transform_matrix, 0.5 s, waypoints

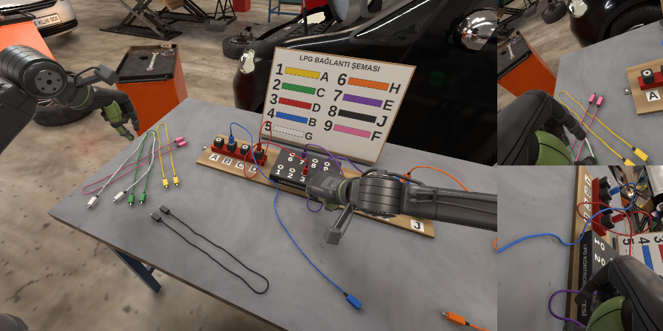R 488 -97 879, 30 -20 -93, 59 81 2, 12, tips 15 28 124, 15 66 125, 6 43 74, -10 40 66, -21 39 59. L 491 399 1035, 3 -16 -99, -98 -18 0, 12, tips 15 -28 124, 15 -65 125, 6 -44 74, -10 -40 66, -21 -39 60. Base. Head 12 45. Camera 102 18 1377, 69 15 -71, 21 -98 0
right matrix: -0.752 0.587 0.301 0.488 0.552 0.810 -0.200 -0.097 -0.361 0.016 -0.932 0.879; gripper: 0.012; thumb: 0.015 0.028 0.124; index: 0.015 0.066 0.125; middle: 0.006 0.043 0.074; ring: -0.010 0.040 0.066; little: -0.021 0.039 0.059
left matrix: 0.177 -0.984 0.027 0.491 -0.970 -0.179 -0.162 0.399 0.165 0.002 -0.986 1.035; gripper: 0.012; thumb: 0.015 -0.028 0.124; index: 0.015 -0.065 0.125; middle: 0.006 -0.044 0.074; ring: -0.010 -0.040 0.066; little: -0.021 -0.039 0.060
base: 0.000 0.000 0.000
head: 0.211 0.790

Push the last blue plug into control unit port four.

right matrix: -0.782 0.541 0.311 0.499 0.503 0.841 -0.199 -0.104 -0.369 0.001 -0.929 0.847; thumb: 0.016 0.027 0.124; little: -0.021 0.040 0.058
left matrix: 0.177 -0.984 0.027 0.491 -0.971 -0.179 -0.161 0.399 0.163 0.002 -0.987 1.035; middle: 0.006 -0.044 0.075; ring: -0.010 -0.040 0.065
head: 0.210 0.790
